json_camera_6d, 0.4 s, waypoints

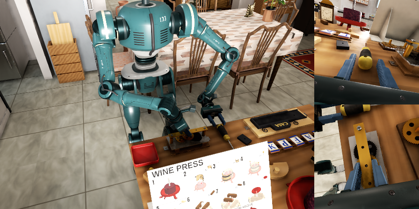R 144 129 1023, 50 59 63, 28 58 -76, 24. L 329 100 1151, 22 62 -75, -97 14 -17, 46. Base. Camera 816, -1 -79 -61
{"right": {"position": [0.144, 0.129, 1.023], "rotation": [0.820, -0.559, -0.125, 0.281, 0.583, -0.763], "gripper": 0.024}, "left": {"position": [0.329, 0.100, 1.151], "rotation": [0.000, -0.769, -0.640, -0.975, 0.143, -0.172], "gripper": 0.046}, "base": [0.000, 0.000, 0.000]}

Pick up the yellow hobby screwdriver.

{"right": {"position": [0.144, 0.136, 1.028], "rotation": [0.819, -0.559, -0.127, 0.280, 0.584, -0.762], "gripper": 0.044}, "left": {"position": [0.332, 0.117, 1.149], "rotation": [0.005, -0.764, -0.645, -0.975, 0.141, -0.174], "gripper": 0.046}, "base": [0.000, 0.000, 0.000]}
